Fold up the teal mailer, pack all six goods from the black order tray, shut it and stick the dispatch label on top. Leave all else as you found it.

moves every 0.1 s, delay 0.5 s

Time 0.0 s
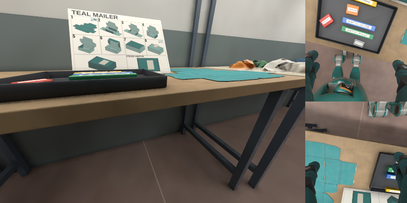C522 R537459313499600500415499448126t500425646i512574647m488574647e602437310 L469446309500600499585501553126t500575645i512426647m488426647e421422265 E468522

hold
R500498500 L500497500
R500491499e501490497 L500491499e501492499
R501483499e502481495 L501483499e502483497
R501477499501500500500e503474492 L501476499501500500500e504477496
R500476500e502472491 L501475499e505478496
R500478500e502474491 L500478499e504480497
R500480500e503476492 L500481500e504481497
R500482500500500501500e503477493 L500483500500500501500e503482498
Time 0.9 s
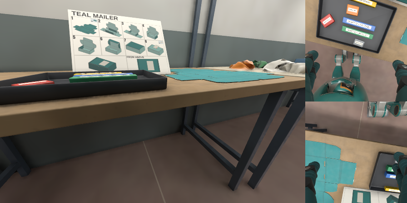C522 R537458313499600500415499448126t500425646i512574647m488574647e603436308 L469445309500600500585500553126t500575645i512426647m488426647e422421264 E468522

R500482500e504476493 L500482500e503481498
R500480500e503471490 L500479500e503479496
R500480500e503469489 L500479500e503479496
R500483500e503470489 L499484501e502482497
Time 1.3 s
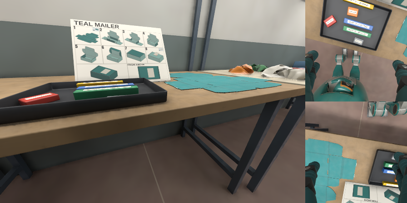C522 R538456312499600501415500448126t500425646i512574647m488574647e604434305 L469443308500600500585500553126t500575645i512426647m488426647e424421262 E468522

R500489501e503473491 L499490502500500499500e500485497
R500497502499500499500e501486496 L499499502499500499500
R499501501e499496500 L499502501
Re499501501
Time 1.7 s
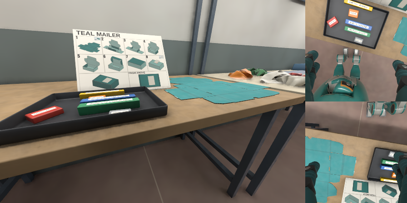C522 R539457311499600500415499448126t500425646i512574647m488574647e606432300 L470444307499600500585501553126t500575645i512426647m488426647e426422259 E468522

hold
hold
L500499500 E502500
E519504
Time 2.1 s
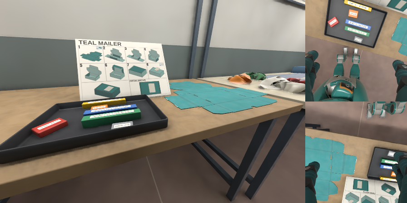C522 R539461311500600499415499448126t500425646i512574647m488574647e607429295 L470449307500600499585501553126t500575645i512426647m488426647e426424258 E468522

E548509
E579515
E598519
E598519
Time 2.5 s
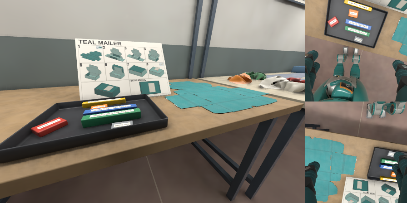C522 R539461310499600500415499448126t500425646i512574647m488574647e607429295 L470448307500600499585500553126t500575645i512426647m488426647e427424258 E469522

E578515
hold
hold
hold
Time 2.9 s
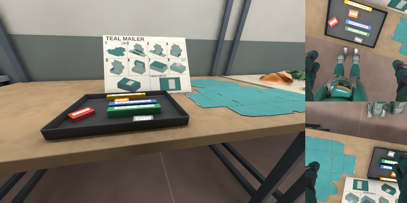C525 R560459296499600500404499473126t500425646i512574647m488574647e622427263 L494447311500600500596500528126t500575645i512426647m488426647e438423276 E484525

hold
hold
hold
hold
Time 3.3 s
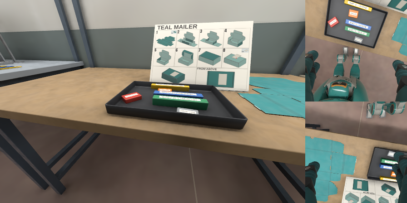C528 R576458278499600500400499499126t500425646i512574647m488574647e627426230 L516446310500600500600500502126t500575645i512426647m488426647e453421290 E499528

hold
B499498500
B498495499
B497492498
B496490497
R501500500 B495488497
B494485496
B493482496
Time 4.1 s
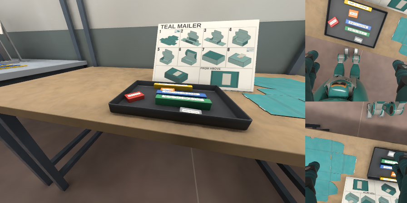C528 R577458277499600500400499500126t500425646i512574647m488574647e628426228 L517446309500600500600500501126t500575645i512426647m488426647e454421290 E500528

B492480495
B491477494
B491475494
B490473494
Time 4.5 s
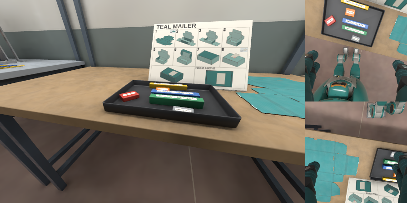C528 R577458277499600500400499500126t500425646i512574647m488574647e629426227 L517446309500600500600500501126t500575645i512426647m488426647e455421290 E500528

B489472493
B488470492
B487468492
B486466492
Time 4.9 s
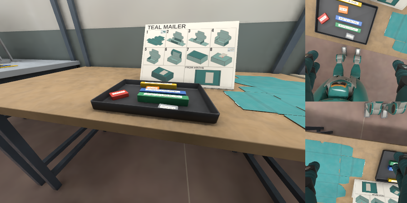C528 R577458277499600500400499500126t500425646i512574647m488574647e627426228 L517446309500600500600500501126t500575645i512426647m488426647e454421290 E500528

B486465491
B486464491
B486463491
B485462490
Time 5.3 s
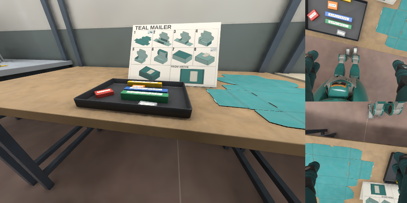C528 R577458277499600500400499500126t500425646i512574647m488574647e629426227 L517446309500600500600500501126t500575645i512426647m488426647e456421290 E500528

B485462490
B484461490
B484460491
B485461491
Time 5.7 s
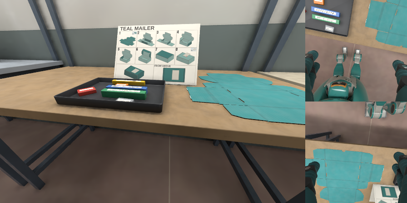C528 R577458277499600500400499500126t500425646i512574647m488574647e627426228 L517446309500600500600500501126t500575645i512426647m488426647e454421291 E500528

B485461490
B484462490
B484462490
B485462491
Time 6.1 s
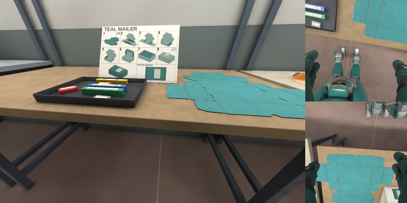C528 R577458277499600500400499500126t500425646i512574647m488574647e630426227 L517446309500600500600500501126t500575645i512426647m488426647e456421290 E500528

B486463491
B486464491
B487466491
B487467492
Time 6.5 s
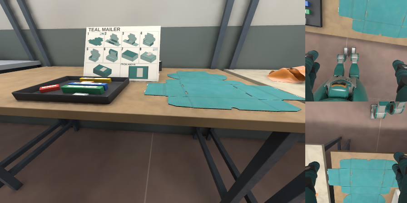C528 R577458277499600500400499500126t500425646i512574647m488574647e627426228 L517446309499600500600501501126t500575645i512426647m488426647e454421290 E500528

B487469493
B488470493
B489472493
B490474493
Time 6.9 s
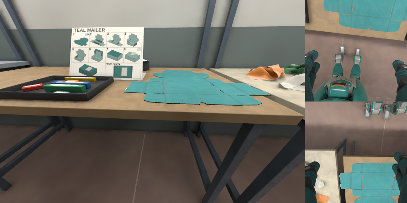C528 R577458277499600500400499500126t500425646i512574647m488574647e627426228 L517446309499600500600501501126t500575645i512426647m488426647e453421290 E500528

B491476494
B492478495
B492481495
B493483496
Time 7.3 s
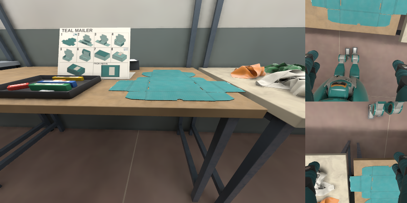C528 R577458277499600500400499500126t500425646i512574647m488574647e629426227 L517446309499600500600501501126t500575645i512426647m488426647e455421290 E500528

B494485496
B496488497
B497491498
B497494499
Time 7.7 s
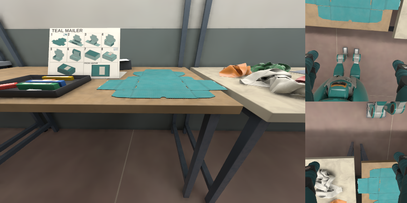C528 R577458277499600500400499500126t500425646i512574647m488574647e627426228 L517446309499600500600501501126t500575645i512426647m488426647e454421291 E500528

B498497499
hold
hold
hold
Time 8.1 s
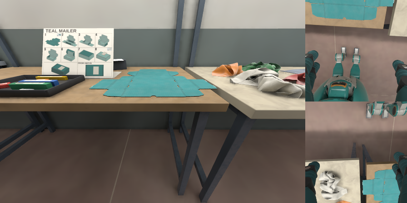C528 R577458277499600500400499500126t500425646i512574647m488574647e628426228 L517446309499600500600501501126t500575645i512426647m488426647e454421290 E500528

hold
hold
hold
R500500502
